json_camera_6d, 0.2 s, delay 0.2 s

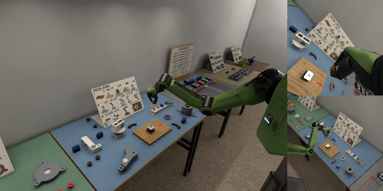R 63 38 1141, 14 76 63, -68 -38 62, 4, tips 15 32 125, 16 59 126, 6 44 66, -10 42 59. Base. Camera 826, 6 -88 -46
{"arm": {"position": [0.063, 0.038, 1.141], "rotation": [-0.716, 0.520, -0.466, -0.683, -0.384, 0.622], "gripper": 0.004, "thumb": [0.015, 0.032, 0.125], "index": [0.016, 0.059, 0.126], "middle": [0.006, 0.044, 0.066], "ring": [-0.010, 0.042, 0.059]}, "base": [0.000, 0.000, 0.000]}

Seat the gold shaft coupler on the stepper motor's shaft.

{"arm": {"position": [0.060, 0.079, 1.162], "rotation": [-0.716, 0.520, -0.465, -0.683, -0.384, 0.622], "gripper": 0.000, "thumb": [0.016, 0.038, 0.123], "index": [0.017, 0.053, 0.124], "middle": [0.006, 0.044, 0.067], "ring": [-0.010, 0.042, 0.059]}, "base": [0.000, 0.000, -0.001]}
